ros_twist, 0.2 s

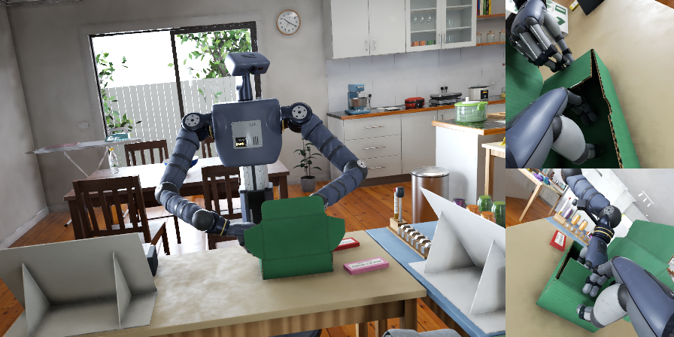R 502 27 78, -3 44 -90, -7 90 44, 17, tips 15 23 124, 22 53 119, 6 56 120, -10 40 66, -21 39 59. L 484 142 16, 1 4 -100, -35 93 3, 35, tips 11 -12 124, 23 -61 123, 6 -63 124, -10 -43 56, -22 -42 51. Base. Camera 1850 114 659, -98 -6 -21, -4 99 -9

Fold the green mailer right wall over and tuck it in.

right_twist: {linear: {x: -0.002, y: 0.014, z: -0.026}, angular: {x: -0.60, y: -0.04, z: 0.00}}
right_gripper: {position: 0.025}
right_thumb: {thumb_x: 0.000, thumb_y: 0.018, thumb_z: 0.000}
right_index: {index_x: 0.000, index_y: 0.000, index_z: 0.000}
right_middle: {middle_x: 0.001, middle_y: -0.013, middle_z: 0.002}
right_ring: {ring_x: 0.000, ring_y: 0.000, ring_z: 0.000}
right_little: {little_x: 0.000, little_y: 0.000, little_z: 0.000}
left_twist: {linear: {x: 0.000, y: 0.003, z: 0.000}, angular: {x: 0.00, y: 0.00, z: 0.00}}
left_gripper: {position: 0.020}
left_thumb: {thumb_x: 0.000, thumb_y: 0.000, thumb_z: 0.000}
left_index: {index_x: 0.000, index_y: 0.000, index_z: 0.000}
left_middle: {middle_x: 0.000, middle_y: 0.000, middle_z: 0.000}
left_ring: {ring_x: 0.000, ring_y: 0.000, ring_z: 0.000}
left_little: {little_x: 0.000, little_y: 0.000, little_z: 0.000}
cmd_vel: {linear: {x: 0.000, y: 0.000}, angular: {z: 0.00}}
